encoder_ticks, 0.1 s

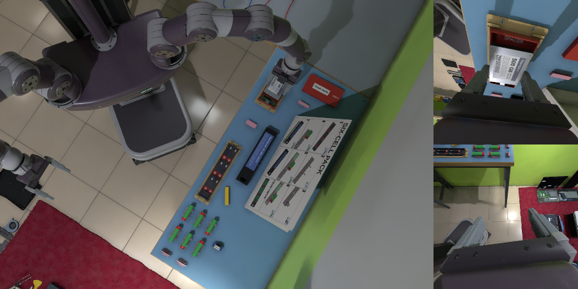R joints 55 16 29 123 79 44 3, 339 -324 191, 56 38 -73, 68 -72 15, 94. L joints 70 51 32 65 21 48 -138, 255 552 40, 17 -31 -94, 79 61 -6, 69. Torso joints 751. Base. Camera 609 141 1537, -15 7 -99, 36 93 1
2678,2230,2382,3451,2943,2549,2086,94,2845,2627,2409,2791,2289,2593,476,69,751,0,0,2048

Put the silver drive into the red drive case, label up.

2678,2230,2383,3451,2944,2549,2086,94,2847,2630,2409,2789,2285,2591,475,55,751,0,0,2048
